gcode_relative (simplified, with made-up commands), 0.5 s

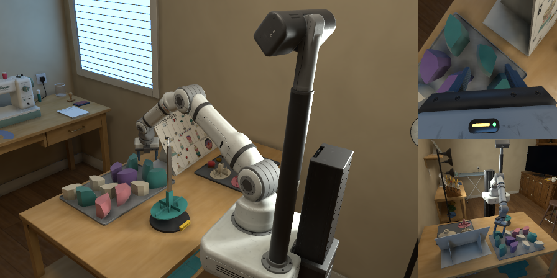R 751 -260 128, 22 -27 -94, -78 -63 1, 70. Base. Camera -305 964 977, 46 -78 -42, -86 -52 4

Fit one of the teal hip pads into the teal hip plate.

G91 G1 X4.5 Y-5.9 Z-21.1
